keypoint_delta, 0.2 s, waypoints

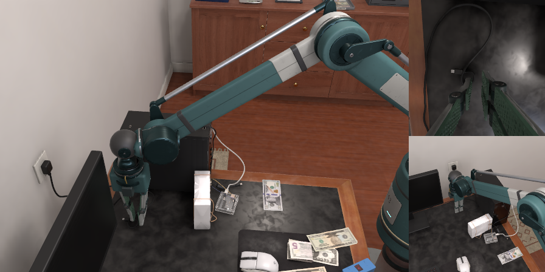R -223 1009 853, 1 100 0, 100 -1 -7, 20. Camera 1065, 0 62 78, 100 0 0

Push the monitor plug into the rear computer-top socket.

R500505500498500500498501499
